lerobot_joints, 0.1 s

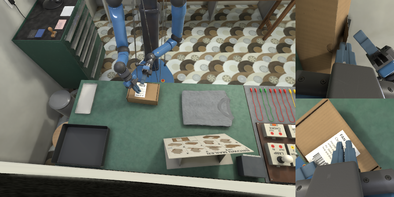R joints -10 24 102 25 -100 -38, 599 -31 122, 30 48 -83, 85 -53 0, 6. L joints -40 -12 112 -58 -33 148, 507 -12 92, 97 -22 -15, 15 -1 99, 0. Torso joints 606. Base. Camera 1125 136 1088, -44 -9 -90, -8 100 -6
{"right_j1.pos": -9.8, "right_j2.pos": 23.7, "right_j3.pos": 101.8, "right_j4.pos": 25.2, "right_j5.pos": -100.1, "right_j6.pos": -38.4, "right_grip.pos": 7, "left_j1.pos": -40.3, "left_j2.pos": -12.4, "left_j3.pos": 112.1, "left_j4.pos": -57.5, "left_j5.pos": -33.0, "left_j6.pos": 148.4, "left_grip.pos": 0, "t1.pos": 605.9, "forward.pos": 0.0, "left.pos": 0.0, "turn_left.pos": 0.0}

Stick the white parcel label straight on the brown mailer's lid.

{"right_j1.pos": -10.3, "right_j2.pos": 22.7, "right_j3.pos": 100.5, "right_j4.pos": 24.9, "right_j5.pos": -97.9, "right_j6.pos": -38.9, "right_grip.pos": 9, "left_j1.pos": -40.3, "left_j2.pos": -12.5, "left_j3.pos": 111.1, "left_j4.pos": -59.8, "left_j5.pos": -32.2, "left_j6.pos": 150.6, "left_grip.pos": 0, "t1.pos": 605.9, "forward.pos": 0.0, "left.pos": -0.1, "turn_left.pos": 0.0}
